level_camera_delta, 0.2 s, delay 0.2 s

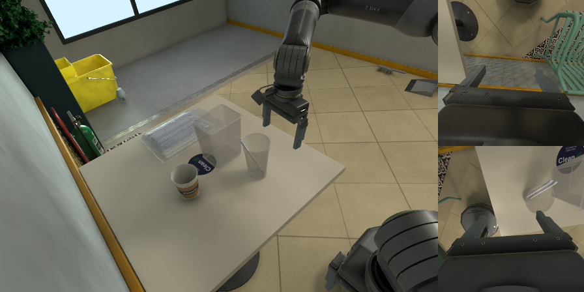R 113 486 553, -8 100 -1, -56 -4 83, 110. L 165 475 110, 0 100 0, 63 0 -78, 110. Camera 743, -9 68 73, 99 13 0

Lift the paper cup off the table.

R416499485496524523500 L500501500500500500500
